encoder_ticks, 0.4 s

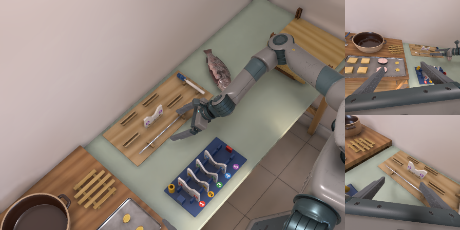R joints 75 34 -95 113 -150 63 73, 684 -52 120, 65 28 -71, 38 -93 -2, 124. L joints -10 53 48 136 -93 85 22, 456 445 311, 71 -37 -60, -19 -92 35, 128. Torso joints 762. Base. Camera 158 713 1619, 32 -45 -84, -84 -54 -3
2899,2430,966,3335,341,2761,2879,124,1931,2647,2597,3590,986,3019,2298,128,762,0,0,2048

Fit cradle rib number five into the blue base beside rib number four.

2895,2326,1005,3179,351,2897,2988,124,1932,2647,2597,3590,987,3019,2298,128,762,0,0,2048
